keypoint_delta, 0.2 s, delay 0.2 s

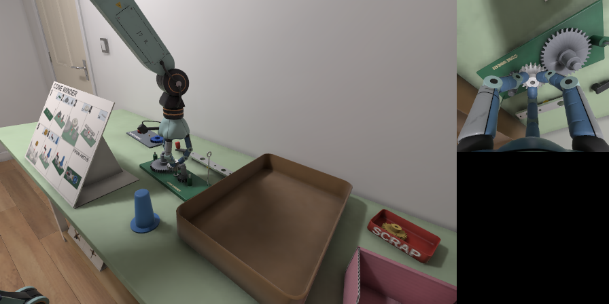R -152 331 603, -1 100 0, 17 1 99, 16, tips 0 -16 145, 14 7 145, -15 8 145. Base. Camera 403, 3 43 90, 100 -8 0

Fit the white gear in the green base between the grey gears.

R500505500501501516500500485t500508496i492497496m509493494 B500500500
